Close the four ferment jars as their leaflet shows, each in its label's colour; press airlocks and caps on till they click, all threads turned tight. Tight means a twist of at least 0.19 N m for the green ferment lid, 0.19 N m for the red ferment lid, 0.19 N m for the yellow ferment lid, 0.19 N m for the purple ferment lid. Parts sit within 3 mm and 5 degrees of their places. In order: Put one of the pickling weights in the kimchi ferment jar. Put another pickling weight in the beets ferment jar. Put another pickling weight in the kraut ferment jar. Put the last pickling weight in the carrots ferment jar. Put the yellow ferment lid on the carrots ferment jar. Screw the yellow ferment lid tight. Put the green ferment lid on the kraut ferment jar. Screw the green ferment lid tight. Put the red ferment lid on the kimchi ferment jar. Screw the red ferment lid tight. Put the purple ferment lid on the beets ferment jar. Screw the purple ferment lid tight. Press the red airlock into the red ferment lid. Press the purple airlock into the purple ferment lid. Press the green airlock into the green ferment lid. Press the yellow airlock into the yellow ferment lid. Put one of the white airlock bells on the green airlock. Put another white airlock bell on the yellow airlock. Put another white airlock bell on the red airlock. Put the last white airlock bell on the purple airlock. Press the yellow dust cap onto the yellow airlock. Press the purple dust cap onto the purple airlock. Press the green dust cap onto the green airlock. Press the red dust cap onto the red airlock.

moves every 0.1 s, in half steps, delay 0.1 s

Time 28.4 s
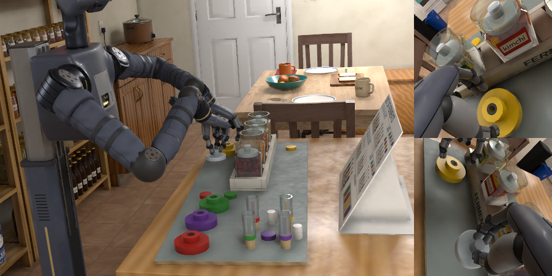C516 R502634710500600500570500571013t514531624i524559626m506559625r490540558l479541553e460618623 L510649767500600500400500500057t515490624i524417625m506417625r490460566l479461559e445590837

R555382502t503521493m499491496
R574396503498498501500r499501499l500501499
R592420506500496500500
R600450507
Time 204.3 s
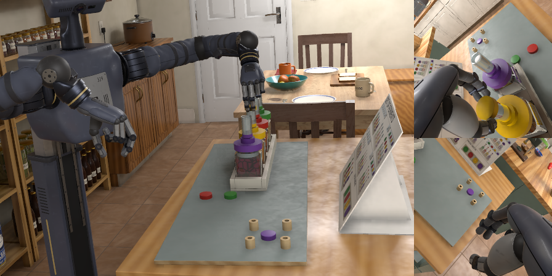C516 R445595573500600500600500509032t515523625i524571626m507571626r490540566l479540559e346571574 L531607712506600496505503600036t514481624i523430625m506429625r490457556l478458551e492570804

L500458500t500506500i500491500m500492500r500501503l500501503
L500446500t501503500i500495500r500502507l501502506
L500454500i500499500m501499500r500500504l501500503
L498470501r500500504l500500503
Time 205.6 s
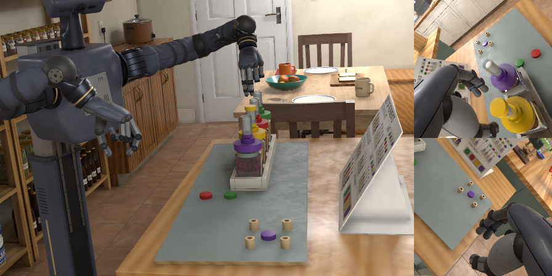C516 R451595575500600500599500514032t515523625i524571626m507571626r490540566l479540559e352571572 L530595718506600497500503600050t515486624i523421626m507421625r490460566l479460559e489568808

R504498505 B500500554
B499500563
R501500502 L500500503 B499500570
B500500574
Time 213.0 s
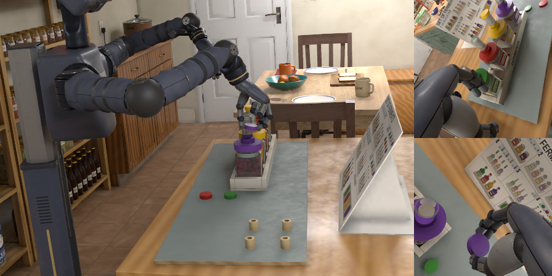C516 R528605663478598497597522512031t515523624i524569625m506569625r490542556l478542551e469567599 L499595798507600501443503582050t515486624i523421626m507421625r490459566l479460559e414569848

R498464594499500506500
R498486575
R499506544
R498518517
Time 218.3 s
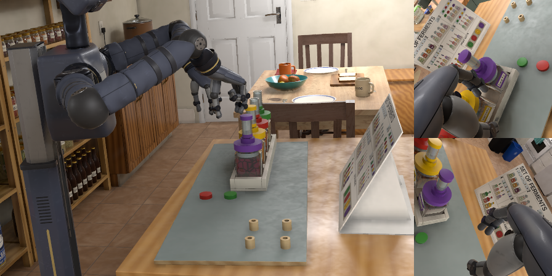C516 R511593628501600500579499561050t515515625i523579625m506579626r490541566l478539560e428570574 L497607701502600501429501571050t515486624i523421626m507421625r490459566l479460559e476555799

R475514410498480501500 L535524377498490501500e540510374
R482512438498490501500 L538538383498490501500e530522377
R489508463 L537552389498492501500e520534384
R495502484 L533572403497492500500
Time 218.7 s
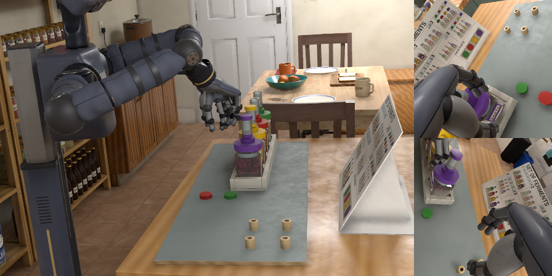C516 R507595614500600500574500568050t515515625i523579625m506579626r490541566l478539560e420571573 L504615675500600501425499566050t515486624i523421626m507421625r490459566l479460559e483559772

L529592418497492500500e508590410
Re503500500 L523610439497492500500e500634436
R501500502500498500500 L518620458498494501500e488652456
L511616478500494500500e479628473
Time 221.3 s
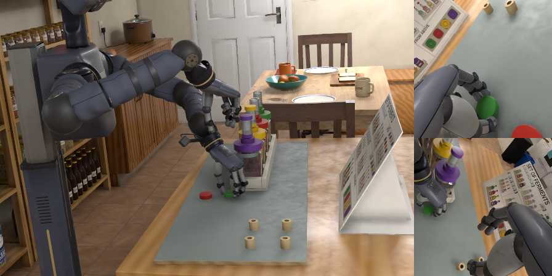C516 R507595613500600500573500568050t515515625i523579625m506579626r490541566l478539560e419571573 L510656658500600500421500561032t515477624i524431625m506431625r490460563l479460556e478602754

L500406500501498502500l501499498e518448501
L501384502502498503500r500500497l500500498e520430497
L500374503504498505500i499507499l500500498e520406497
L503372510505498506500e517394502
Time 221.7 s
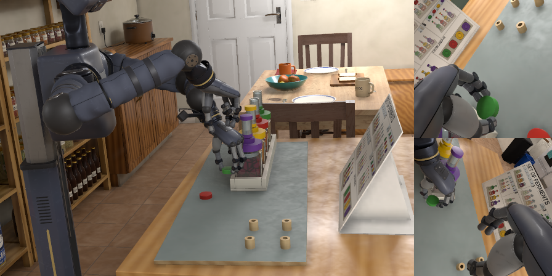C516 R507595613500600500573500568050t515515625i523579625m506579626r490541566l478539560e419571573 L510633659498600501420498560031t515478624i524431625m506431625r490460560l479460554e482587754

L507374522505498506500r500499497l500499498e513388513
L514382543505498506500e505384529
L518390562505498506500e502418544
R500498503 L525408583505498506500
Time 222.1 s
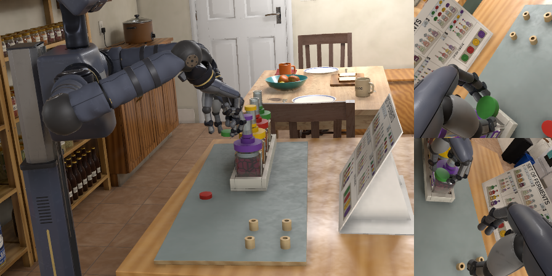C516 R507595613500600500573500568050t515515625i523579625m506579626r490541566l478539560e419571573 L512607667494600505419493558031t515478624i524431625m506431625r490459557l478459552e484565760

R501500504 L533428599503498508500r500499499l500499499
R499510511 L535452612505498506500
R495522522 L538468618505498506500
R487540538500502500500 L537482621505498506500
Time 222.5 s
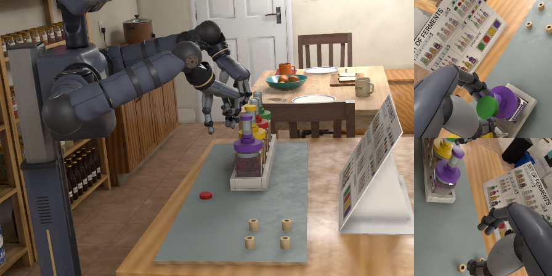C516 R507598615500600500573500568050t515515625i523579625m506579626r490541566l478539560e419571572 L519595691490599507419487557031t515478624i524431625m506431625r490458556l478458551e483562778

R482558558500504500500 L537492624505498506500e484504586
R476574573500504500500 L537496624504498505500e479502586
R475582581500504500500 L538498625504498505500e475504581
R473586582500506500500 L537498624505498506500
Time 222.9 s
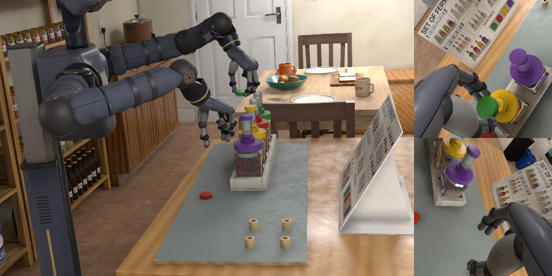C516 R502613630500600500575500566050t515515625i523579625m506580625r490541566l478539560e417572572 L526594718486599510418483555031t515478624i524431625m506431625r490458556l478458551e478563796

R473586582500506500500 L539498623505498506500
R473586582500504500500 L539496623505498506500
R475586581502504499500 L539498623505498506500
R475588578502506499500 L537504624505498506500e475500543
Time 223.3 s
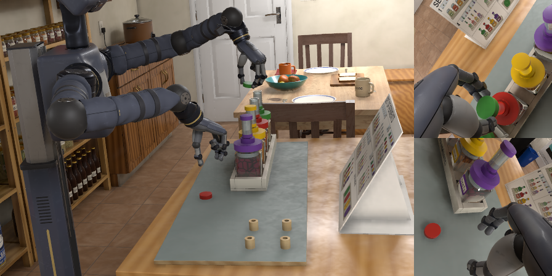C516 R496632647500600500577500563050t515515625i523579625m506580625r490541566l478539560e424575573 L534593745481597512419477553031t515478624i524431625m506431625r490458556l478458551e472565808

R477590574500506500500 L536508619504498505500
R482584561e555532518 L532518605
R488572543e542526515 L525528583501498502500
R492554522e523522510 L514532550
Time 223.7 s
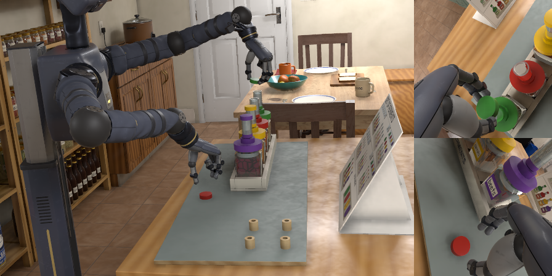C516 R492649661500600500579500561050t515515625i523579625m506580625r490541566l478539560e435582577 L541597768478597513419474552031t515478624i524431625m506431625r490458556l478458551e468566816

R496536508e511514504 L506528521
R499516498 L501516504
hold
hold
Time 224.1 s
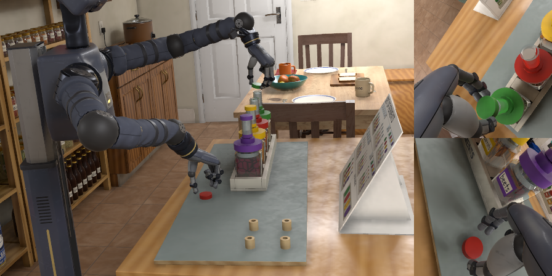C516 R491654662500600500579500561050t515515625i523579625m506580625r490541566l478539560e436584578 L541601770478597514418474552031t515478624i524431625m506431625r490458556l478458551e467568817

hold
R500500500
L500500500t501483496i499509498m500508498r499499500
L503508498502502499500t502472492i498514496m500513496l500501501
L506518495t503467489i498517495m500515495
L506520495t503466488i498518495m500517494
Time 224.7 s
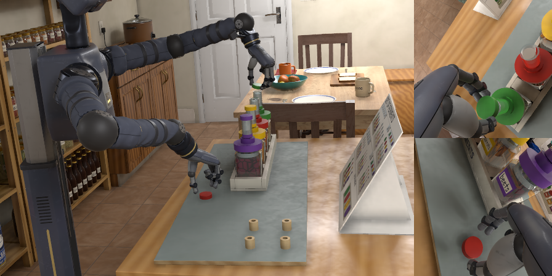C516 R491654662500600500579500561050t515515625i523579625m506580625r490541566l478539560e436584578 L542603770479597515419474552030t515477624i524432625m506431625r490457556l478459551e468569816

L502514499l501500500
L495508504i497518494
L491504507496500495500
L491502507490500485500
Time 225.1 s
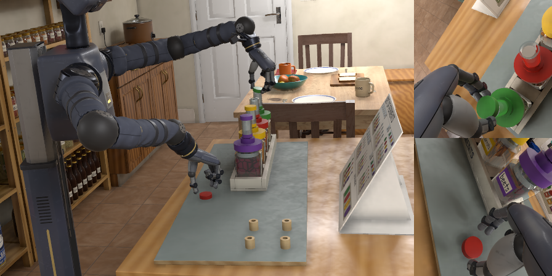C516 R491654661500600500579500561050t515515625i523579625m506580625r490541566l478539560e436584578 L542605770480597514418476552030t515477624i524432625m507432625r489457556l478459551e466570818

L492502506484500477500
L494506505482500474500
L495506504484500477500
L497504502490500485500
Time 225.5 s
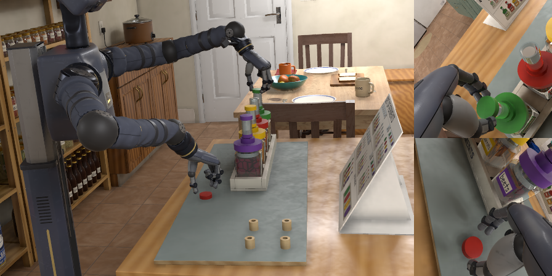C516 R491654662500600500579500561050t515515625i523579625m506580625r490541566l478539560e436584578 L541606771498600503416497554030t515477624i523432625m507432625r489457556l478459551e458575827

hold
L500500500
hold
hold
hold
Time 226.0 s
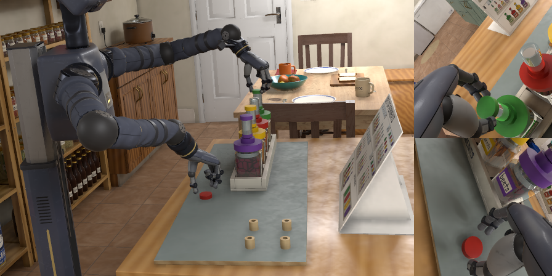C516 R491654662500600500579500561050t515515625i523579625m506580625r490541566l478539560e436584578 L541606771500600501416500554030t515477624i523432625m507432625r489457556l478459551e457576828

hold
L498500501
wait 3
L498508501
L500518500
L500520500
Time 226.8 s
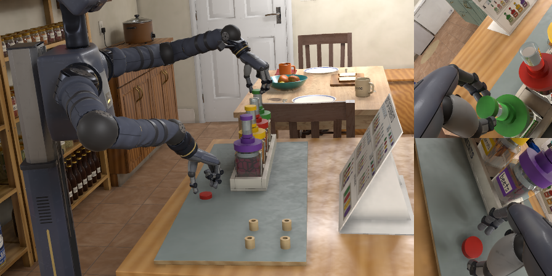C516 R491654661500600500579500561050t515515625i523579625m506580625r490541566l478539560e436584578 L541607771501600501416500554029t515477624i523433625m506432625r489457556l478459551e457577828

L500524503
L500524503
L500522503
L500512503501500504500
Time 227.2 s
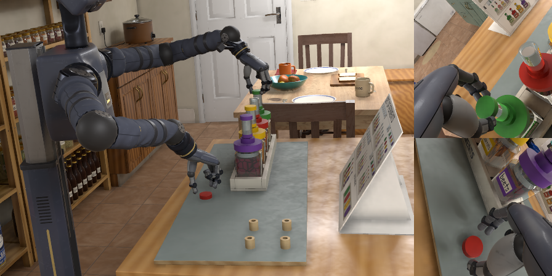C516 R491654661500600500579500561050t515515625i523579625m506580625r490541566l478539560e436584578 L541608771502600501416501554029t515477624i523433625m506432625r489457556l478459551e456577828

L500504503
L500502503
hold
hold
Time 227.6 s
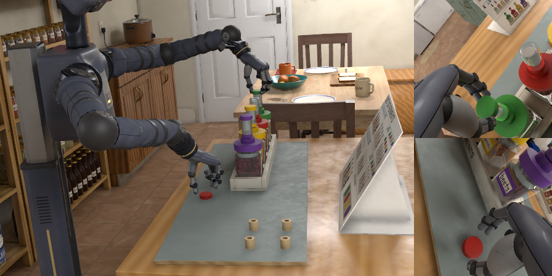C516 R491654661500600500579500561050t515515625i523579625m506580625r490541566l478539560e436584578 L541607771500600501416500554029t515477624i523432625m506432625r489457556l478459551e457577828

R500516500500502500500t500505500i500495500m500495500 Lt502482496i499509498m500509497
R501532502 L500500503t500501500i500501500m500501500
R501528502t500505500i500495500m500495500 Lt500502500i500499500m500499500
R500514500t500504500i500495500m500495500 L498500501t500502500i500498500m500498500
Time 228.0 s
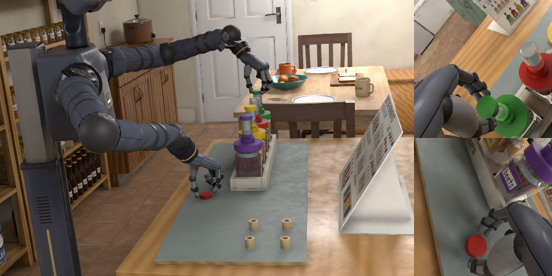C516 R491659662500600500580500561040t515519625i523574625m506575625r490541566l478539560e437586578 L541607771500600501416500554033t515479625i524431626m506431625r489457556l478459551e457577828

R500504500t500504500i500495500m500495500 L498490501t500503500i499497500m500497500
Rt500504500i500495500m500495500 L497474502t500507500i499492500m500492500r500501502l500501502
Rt499500500i500499500m500495500 L490454510t500507500i499490500m500490500r500502504l500501504
Rt500503499i500498499m500498499 L479442522t500504500i500493500m500494500r500501503l500501503
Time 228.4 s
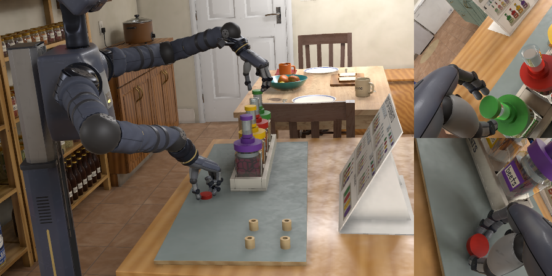C516 R492659662500600500580500561034t515521625i524570626m506570626r490541566l478539560e437586578 L540602772500600501416499554047t515485625i523423626m506422626r490458558l478459553e457575828

Rt500510498i500496499m500497498r500500498l501501498 L458448546500502500500i501498500r500501506l501501505e462476530
R497498500t501516497i500494499m500495498r500500497 L437462568500504500500
R498486501t501516497i499493499m500494498l501501497 L425476582500506500500r500501505l501501504
R499468506i499492498m500493498r500500497 L420490586498506501500r500500502
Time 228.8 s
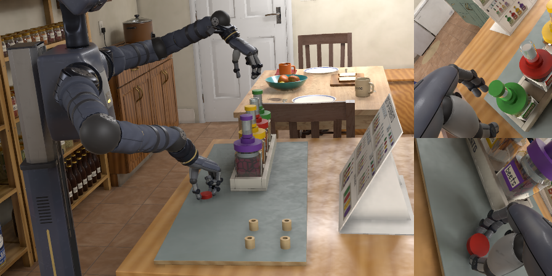C516 R491658662500600500580500561032t515523624i524570626m506570625r490541563l479540558e437586578 L528593785501600501417500556051t515486625i524420626m506420626r490460565l479461558e444572837

R505442519i499491498r500500497l500500498 L422500588498504501500
R507422538498500501500l500500498 L422504588498504501500r500500501
R510414564497500505500r500500497l500500498 L420506586498504501500
R513414584495500507500 L422508585498504501500
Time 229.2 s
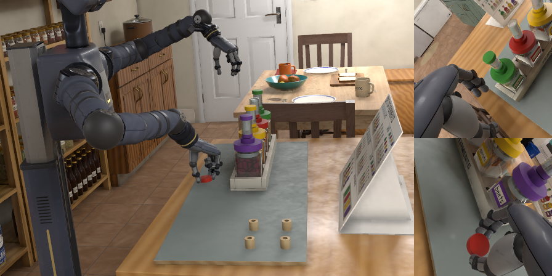C516 R492643669498600499580502560031t515523624i524570625m506569625r490541560l479540555e444584581 L510594803501600500419501558051t515486625i524421626m506420626r490460566l479461559e423573847

R516422597493500508500r500501497l500501498e616486569 L433508576501504502500
R518428603493500508500e619478582 L446506561501504502500
R526434604495500509500e611474595 L464504541
R535436602495498509500t502515496r500501498l500501498e598470601 L479502525
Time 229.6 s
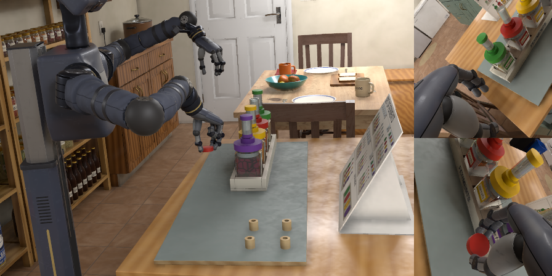C516 R496627691492600494579509560031t515523624i524570625m506569625r490541558l478541553e468580598 L498595816501600500420500560051t515486625i524421626m506420626r490460566l479461560e407572849

R544436598495498507500e584462609 L490502510
R553436596495500507500
R562438591495500507500
R568440586495500507500
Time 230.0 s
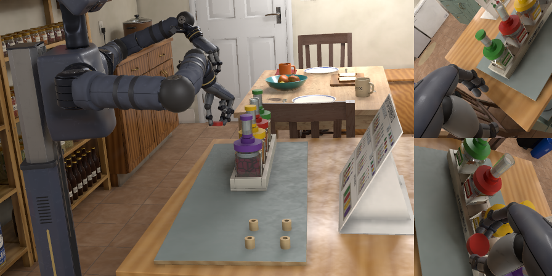C516 R507614712487599490578517560031t515523624i524570625m506569625r490542556l478542551e483572622 L497595818500600500420500560051t515486625i524421626m506420626r490460566l479461560e406572849

R576444583495500507500
R581446579495500507500
R585450578497500505500 L498500501
R585456575497500502500
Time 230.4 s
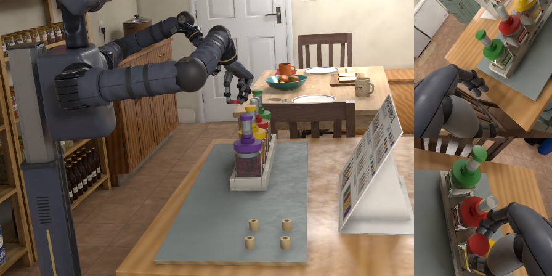C516 R523602730481597486577524559031t515523624i524570625m506569625r490542556l478542551e489565647 L497595818500600500420500560051t515486625i524421626m506420626r490460566l479461560e406572849

R575474566497500502500
R561492554e492476590
R539510530e493482549
R520518509e498496517
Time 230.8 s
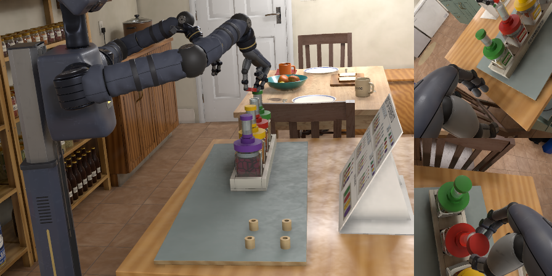C516 R536599742478596484576527559031t515523624i524570625m506569625r490542556l478542551e488560666 L496595818500600500420500560051t515486625i524421626m506420626r490460566l479461560e405572849

R507516499e501502502
Rt503514497i498491498r499501500
hold
hold
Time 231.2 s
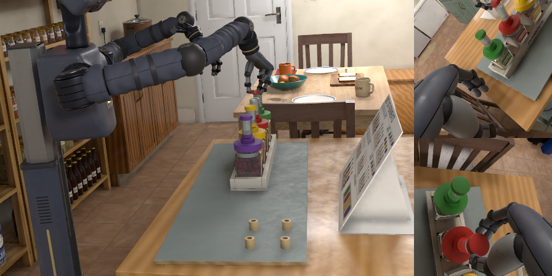C516 R537601742479597484576526559031t517523624i524570625m506569625r490543556l478542551e488560667 L496595818500600500420500560051t515486625i524421626m506420626r490460566l479461560e405572849

R504510499505504506500t501518496i498490498m500492498
R509518498508506514500t502529491i498484496m499488496
R508520497507504512500t502533488i498482494m499485494
R502514499t502534488i498481494
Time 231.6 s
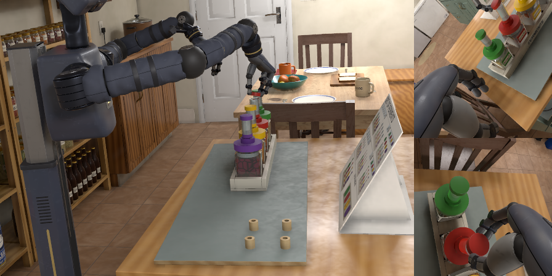C516 R538604742472595489576529558030t517524624i524570625m505568625r490543556l478542551e488563667 L497595818500600500420500560051t515486625i524421626m506420626r490460566l479461560e405572849

R496508495502500499500m500485494
R492502493502500493500
R491502492509500485500
R492504493518500478500
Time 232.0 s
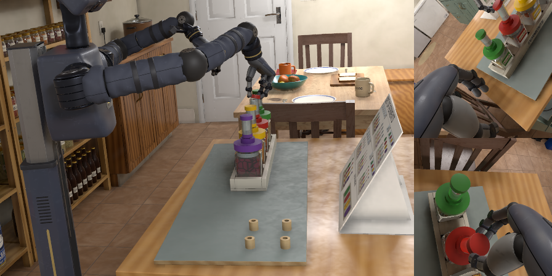C516 R537605741477597492577523559029t517524624i524569625m505567625r490543556l478542551e489564661 L496595818500600500420500560051t515486625i524421626m506420626r490460566l479461560e405572849

R495506494520500474500
R495506497518500478500
R496502498510500487500
Rt501533488
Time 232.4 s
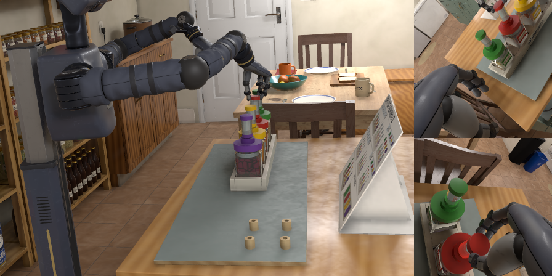C516 R536606741493600504580503561029t517524624i524569625m505567625r490543556l478542551e490567650 L496595818500600500420500560051t515486625i524421626m506420626r490460566l479461560e405572849

hold
hold
R500508500
R499516498
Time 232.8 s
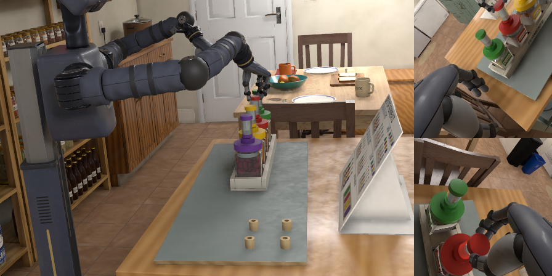C516 R536607741493600504579503561029t516524624i524569625m505568625r490543556l478542551e490567650 L496595818500600500420500560051t515486625i524421626m506420626r490460566l479461560e405572849

R499520498
R500522500
R502520499
hold
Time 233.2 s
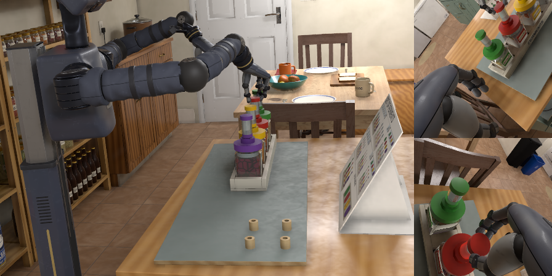C516 R536608741494600505579502561029t516524624i524569625m505567624r490543556l478542551e490568650 L496595818500600500420500560051t515486625i524421626m506420626r490460566l479461560e405572849

R502508499
R500500497t501534488m501487496
R502498499
hold
